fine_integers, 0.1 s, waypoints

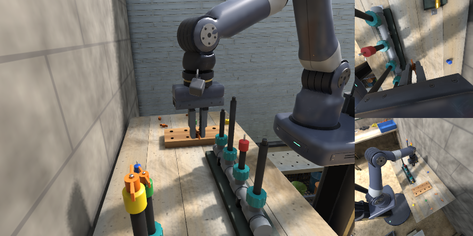R 545 204 173, 1 0 -100, 100 9 1, 13. Base. Camera 628 636 401, -7 -92 -39, -99 10 -4
54507,20416,17335,21196,23130,53,1308,0,0,0

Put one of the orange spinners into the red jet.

46925,25161,22335,21284,23123,4,793,83,-24,-2
